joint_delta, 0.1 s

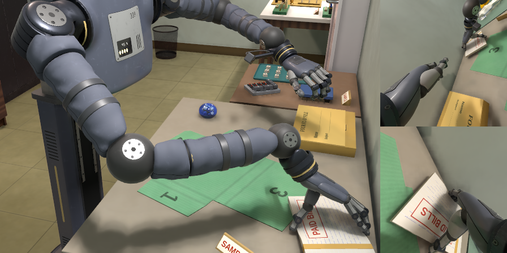R joints 53 16 -63 72 21 -62 20, 675 -85 770, 16 -30 -94, 89 46 0, 96, tips 15 -25 115, 21 121 115, 4 119 117, -12 119 114, -27 108 100. L joints 23 74 -37 120 49 -27 11, 530 270 903, 44 -8 -89, -70 59 -40, 0, tips 64 -96 79, 23 -80 105, 4 -85 111, -13 -78 106, -32 -69 91. Torso joints 652. Base. Camera 762 -877 1392, -42 79 -45, 88 47 0

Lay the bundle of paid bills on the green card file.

R506504505514506485497500t496507503i500487505m500491502r500497501l499503497 L499501500501499501501500t500500500i500500500m500500500r500500500l500500501 B500500500
